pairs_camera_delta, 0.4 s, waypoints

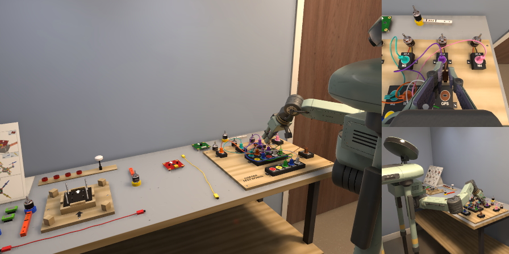R 374 52 1265, -20 58 79, 93 -16 35, 12. Base. Camera 539, -5 -95 -31

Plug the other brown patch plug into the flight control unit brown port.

position x=+1 y=+30 z=+10 rotation rx=-0.3 ry=+0.5 rz=-0.2 grip=-2 | base forward=+0 left=+0 turn_left=+0.0
